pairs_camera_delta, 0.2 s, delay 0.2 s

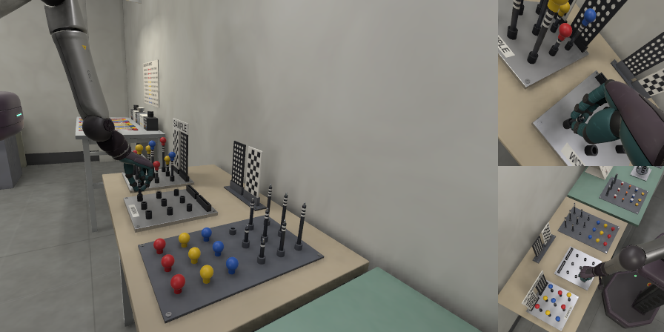R -369 70 842, -7 96 27, 61 -17 77, 1, tips 15 38 125, 24 54 126, 6 56 125, -10 41 63, -21 40 57. Base. Camera 1208, 8 -96 -27

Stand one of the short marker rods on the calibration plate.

position x=+0 y=+0 z=+0 grip=+9 thumb thumb_x=+0 thumb_y=-6 thumb_z=+0 index index_x=+0 index_y=+6 index_z=+0 middle middle_x=+0 middle_y=+6 middle_z=+0 ring ring_x=+0 ring_y=+0 ring_z=+0 little little_x=+0 little_y=+0 little_z=+0 | base forward=+0 left=+0 turn_left=+0.0
